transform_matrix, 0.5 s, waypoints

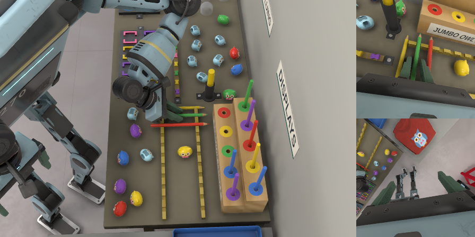R 370 -224 397, 0 0 -100, 0 -100 0, 110. L 401 283 24, 57 42 -70, 59 -81 0, 22. Camera 810 -339 1206, -29 44 -85, 83 56 0
right matrix: 1.000 0.000 0.001 0.370 0.000 -1.000 0.001 -0.224 0.001 -0.001 -1.000 0.397; gripper: 0.110
left matrix: 0.571 0.587 0.574 0.401 0.412 -0.810 0.417 0.283 0.710 -0.002 -0.704 0.024; gripper: 0.022

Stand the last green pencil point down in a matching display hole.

right matrix: 1.000 -0.001 0.001 0.370 -0.001 -1.000 0.002 -0.224 0.001 -0.002 -1.000 0.397
left matrix: 0.573 0.586 0.573 0.401 0.413 -0.810 0.416 0.283 0.708 -0.002 -0.706 0.021; gripper: 0.008
